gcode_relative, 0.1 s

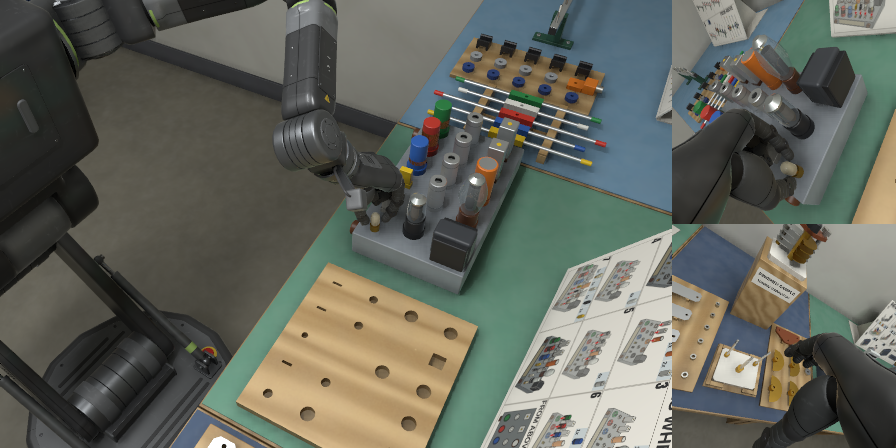R 443 -353 247, 0 0 -100, 98 -19 0, 96, tips 15 -12 123, 21 106 124, 4 106 125, -13 107 122, -28 104 102. L 483 301 70, 0 1 -100, -50 -87 0, 8, tips 10 -30 124, 20 -62 126, 7 -44 72, -10 -41 64, -22 -41 58. Base. Camera 773 -259 807, -35 54 -77, 84 54 -1

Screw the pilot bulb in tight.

T2 G91 G1 X0.0 Y0.0 Z0.0 A0.0 B0.0 C0.0 S4.9
T2 M100 (thumb) -0.1 -4.6 -1.1
T2 M100 (index) 0.6 3.6 -0.9
